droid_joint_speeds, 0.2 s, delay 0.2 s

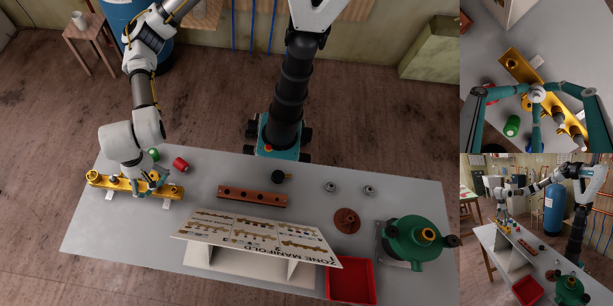R joints 37 50 -36 94 59 -99 96, 560 -417 91, 0 0 -100, 35 -94 0, 27, tips 0 -20 199, 18 10 199, -17 10 199. Torso joints 471. Base. Camera 825 -108 947, -44 -9 -89, -18 98 -2

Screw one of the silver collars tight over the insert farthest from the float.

[0.04, 0.04, -0.07, -0.01, 0.07, 0.04, -0.45, 0.93, 0.000, 0.011, -0.006, -0.021, -0.004, -0.010, 0.014, -0.011, -0.006, 0.000, 0.000, 0.000, 0.00]
